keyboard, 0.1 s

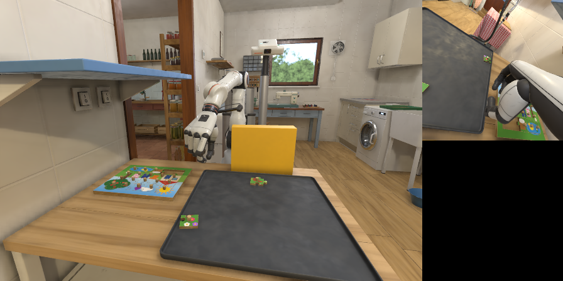R -24 287 755, -4 100 -4, -39 -5 -92, 10, tips 24 44 155, 25 90 157, 9 61 105, -14 57 94, -30 55 84. Base. Camera 377, 0 26 97, 100 1 0

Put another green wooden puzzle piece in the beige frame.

> d10 f1 s2 q6 x1
